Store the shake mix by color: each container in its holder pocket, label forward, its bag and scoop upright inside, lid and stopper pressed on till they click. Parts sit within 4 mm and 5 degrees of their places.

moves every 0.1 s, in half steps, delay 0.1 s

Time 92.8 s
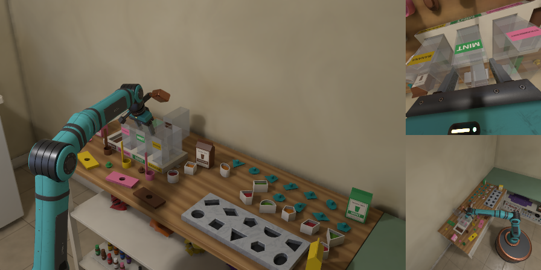C529 R444737678521594528420500561070

R499420497
R497424496
R499440497
R499458497
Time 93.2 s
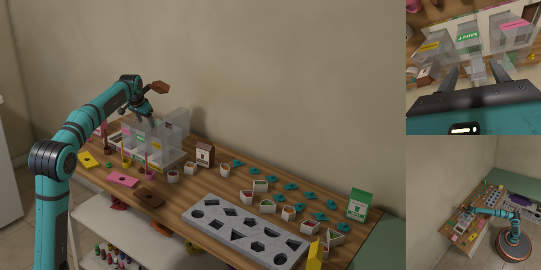C529 R444726677521594528420500561070

hold
hold
hold
hold
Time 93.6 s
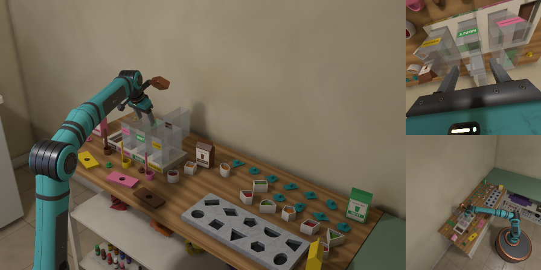C529 R444724678521594528420500561070

hold
B503498500
B510493500
B521486500
B532478501
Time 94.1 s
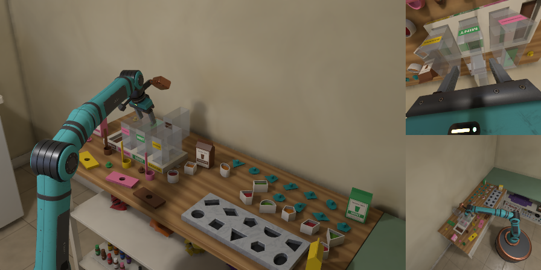C529 R448724677521594528420500561070

B542471501
B549466501
B554463500
B556462501
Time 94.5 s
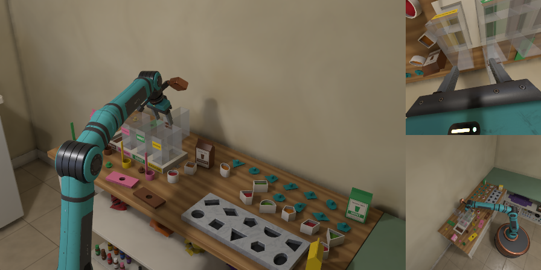C529 R471724676521594528420500560070

B556462501
B552464501
B546468500
B538474500
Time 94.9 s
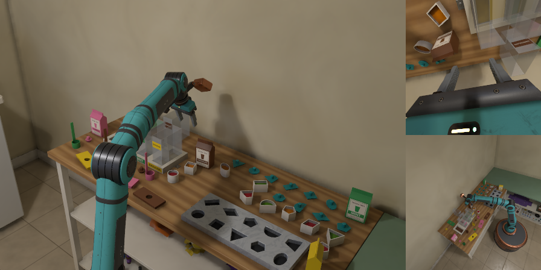C529 R496724675520594528420500560070

B529481500
B517489500
hold
hold
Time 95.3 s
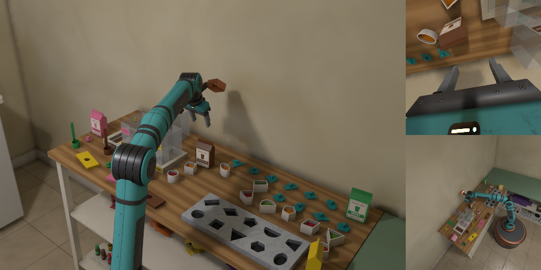C529 R506724675520594528420500560070

hold
hold
hold
hold
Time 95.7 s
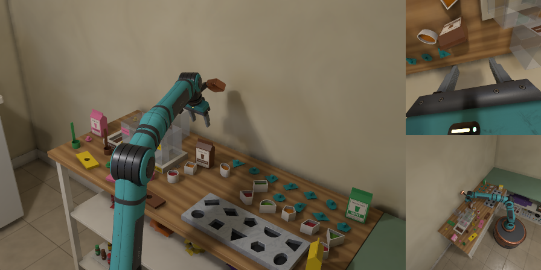C529 R506724675520594528420500560070

hold
R509498492500502500495
R521498482499506502500
R546500466499512502495
R569500451496518503500
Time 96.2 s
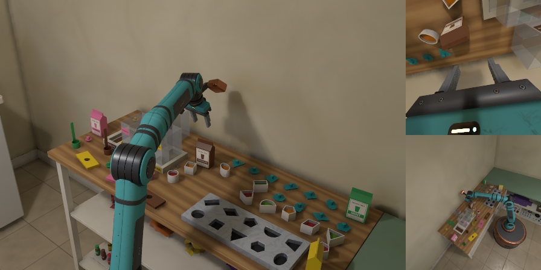C529 R508724674521594527422500562060

R594500436495526504495
R611502425495530504500
R621502419494532506495
R626504415494534506500
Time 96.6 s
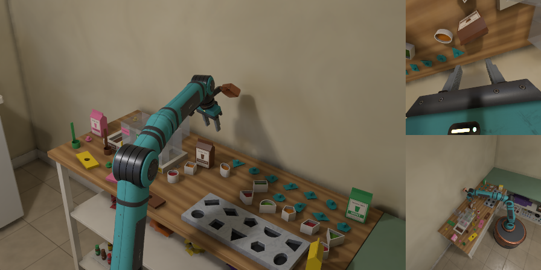C529 R524725664522595522431499572050

R627504413494534506495
R627504413494534506500
R627504413494534506495
R627504413494534506500
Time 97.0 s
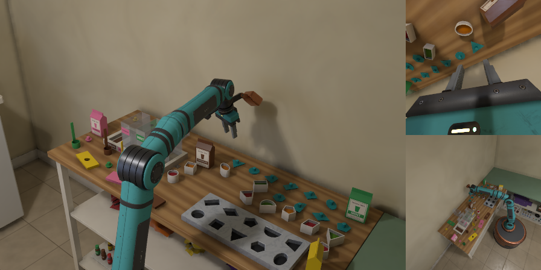C529 R543726651521597515445499583040

R627504413494536506495
R627504413494536506500
R626502415497534505495
R626504415496534507500
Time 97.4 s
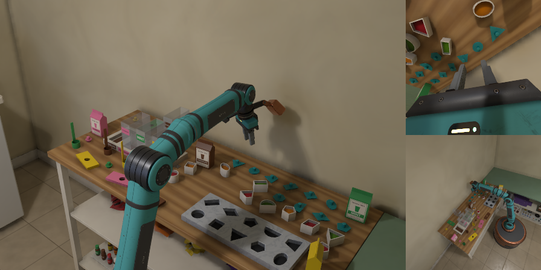C529 R562727639520598509461499592030

R626504415496534507495
R626504415496534507500
R624504414496534507495
R626504415499534506500
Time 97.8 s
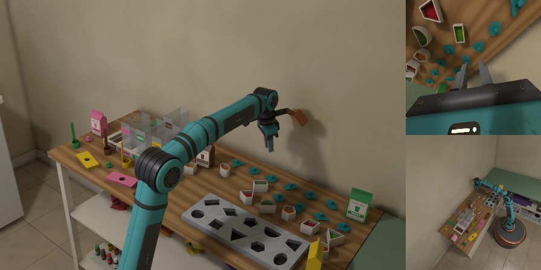C529 R582728627517599504478499598020

R624504414499534506500
R625504417499534506500
R625504417498534508500
R625502417498534508500
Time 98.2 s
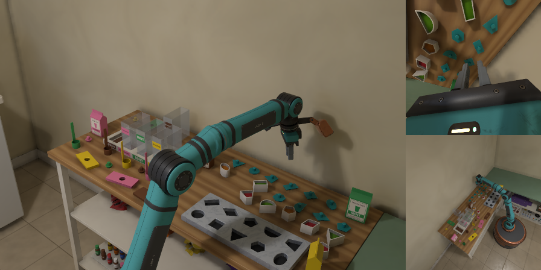C529 R601729614513599501496499600020

R625504417500534509500
R623504416501534507500
R623504416501534507500
R625504417501534507500
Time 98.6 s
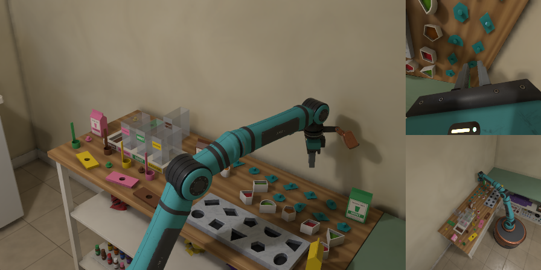C529 R620730602508600499514500599020

R625504417501534507500
R624504418501534507500
R624504418503534506500
R621504419503534506500
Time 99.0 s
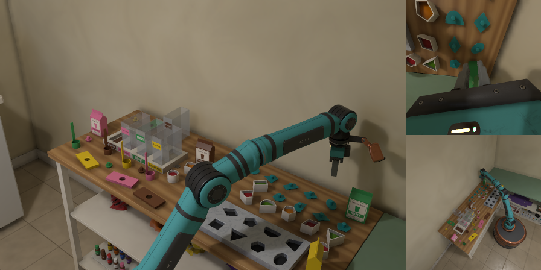C529 R639730590504600499532500595020

R614506424503532506500
R603504432502530505500
R578504447502522505500
R555502464501516503500
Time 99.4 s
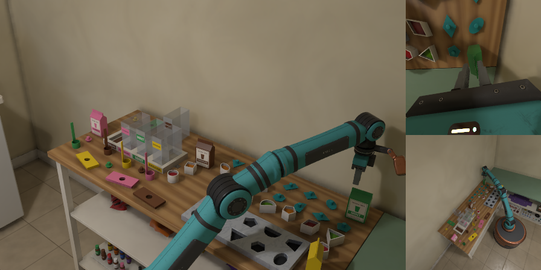C529 R656731580501600500547500588020

R531500478
hold
hold
hold
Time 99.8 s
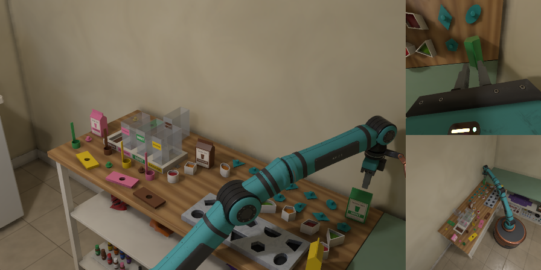C529 R660732577500600500550500587020

hold
hold
hold
R496496503
R495498504
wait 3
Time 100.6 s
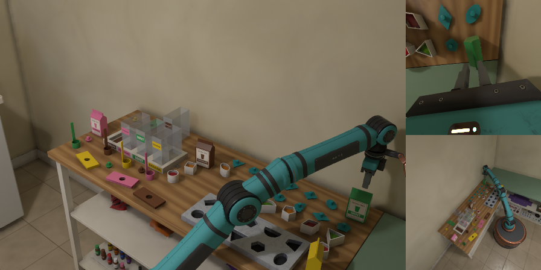C529 R660732577500600500550500587020

hold
R494506506500502500500
R492516509
R491536511
R492550509
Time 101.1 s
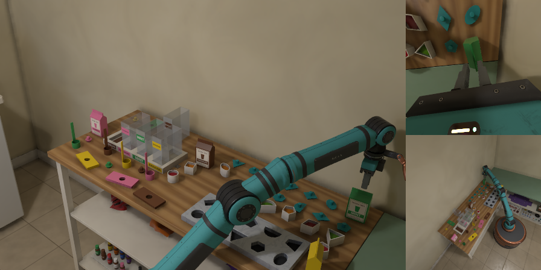C529 R660734578500600500551500586020

R493552505
R496544503
R497528501
hold
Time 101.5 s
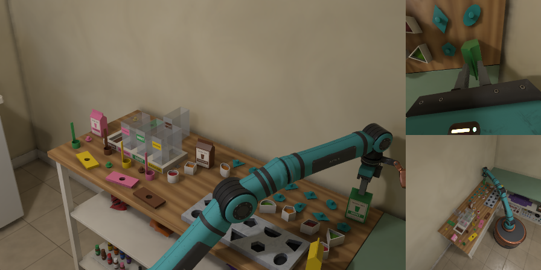C529 R659742579500600500551500586020

hold
R497498501500500500496
hold
R497498501500500500496
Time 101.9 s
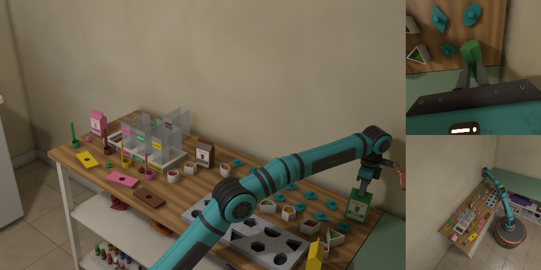C529 R659743579500600500551500586016

hold
R496496500500500500497
hold
R497498501500500500497
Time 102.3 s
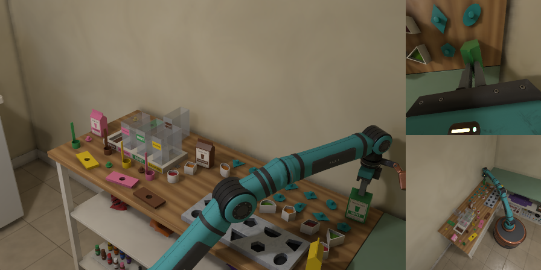C529 R659743579500600500551500586007

hold
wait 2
R498486499
R497470501500500500506
R488444505501498498500
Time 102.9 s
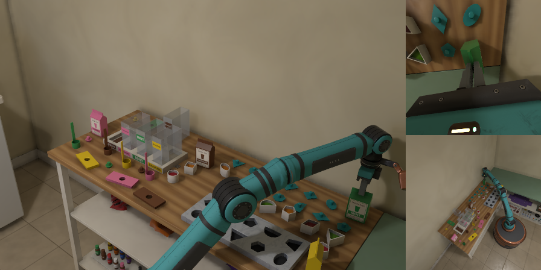C529 R659742579499600500551500586005

R473420512501496498500
R446410527500490500500
R420414540500486500500
R394428553500480500500
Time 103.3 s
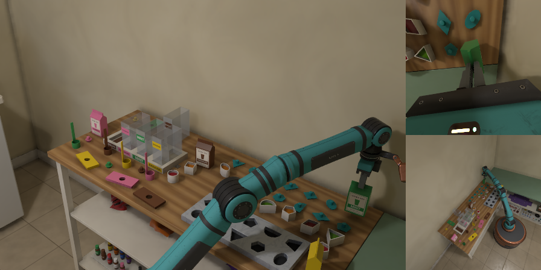C529 R655732581500600500548500587005

R376444561500476500500
R365456569500474500500
R364464570500472500500
R363468572500472500500
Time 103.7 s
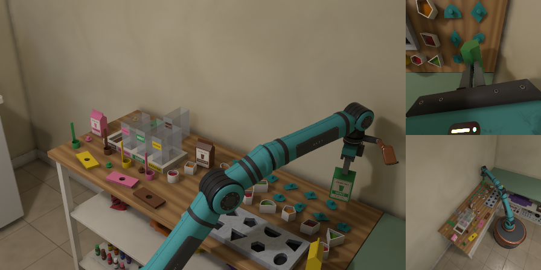C529 R637724590500600500538500593005

R361470571500472500500
R360470570500472500500
R360470570500474500500
R361470571502474501500
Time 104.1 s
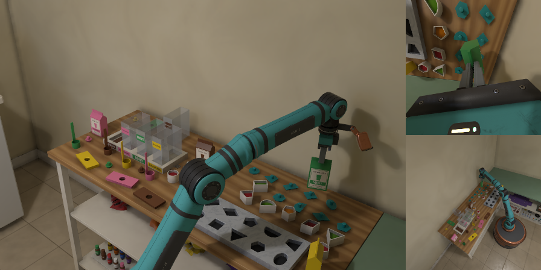C529 R617720601500600500523500597005

R361470571502474501500
R361470571502472501500
R362468569500472500500
R362468569500472500500
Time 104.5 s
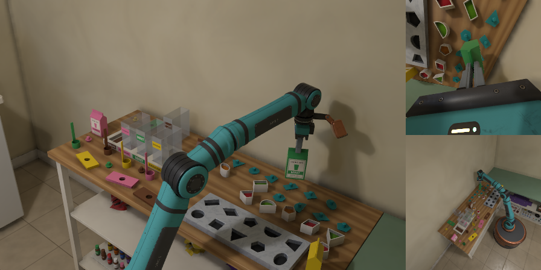C529 R596716612500600500509500600005

R362470569500472500500
R362470569502472501500
R362470569502472501500
R362470569502474501500
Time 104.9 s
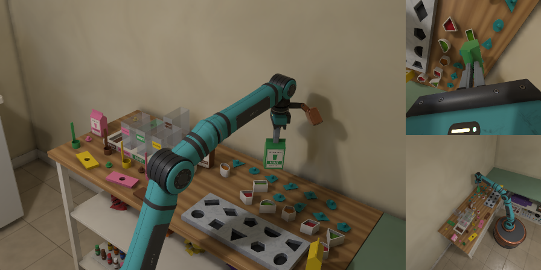C529 R575712623500600500494500600005

R362470569502474501500
R362470569500474500500
R362470569500472500500
R363470568500472500500
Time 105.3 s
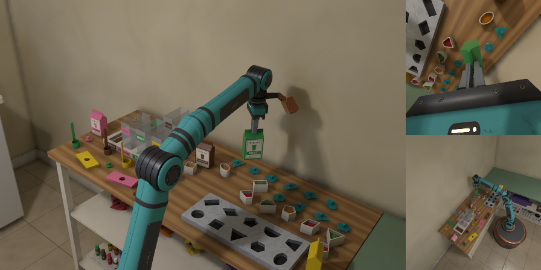C529 R554708634500600500481500598005

R363468568502472501500
R363470568502472501500
R362470569502474501500
R362470569502474501500
